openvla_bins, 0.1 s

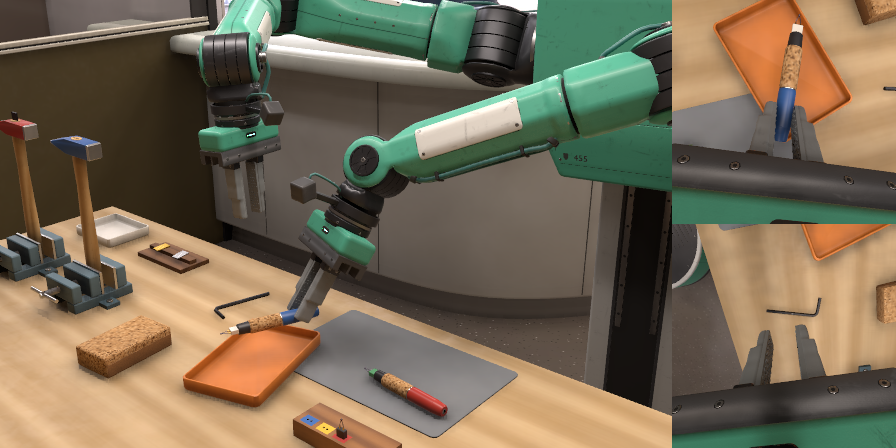R -126 -25 1190, 9 95 29, -66 28 -70, 24. L -45 110 1080, -47 88 10, -41 -32 85, 16. Camera 553, -2 -93 -36

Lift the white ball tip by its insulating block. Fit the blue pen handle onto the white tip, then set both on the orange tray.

128 128 128 128 128 128 55 122 132 131 128 119 125 0
